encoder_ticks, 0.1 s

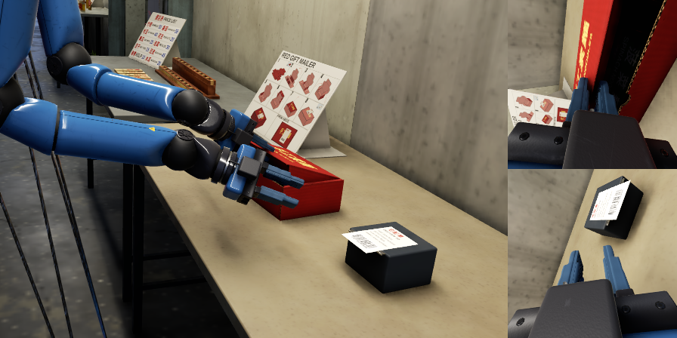R joints 2 -19 99 -68 -20 122, 500 -300 131, 89 -35 -29, -44 -53 -73, 30. L joints -44 6 82 -55 -57 -19, 551 -29 123, 86 12 -50, -50 -7 -87, 14. Torso joints 777. Base. Camera 66 -1172 503, 35 88 -32, 93 -35 8
2067,1828,3180,1276,1816,3434,30,1545,2117,2977,1422,1402,1833,14,777,0,0,2048

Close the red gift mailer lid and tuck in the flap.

2103,1851,3196,1489,1759,3342,30,1565,2129,3004,1535,1360,1738,24,777,0,0,2048
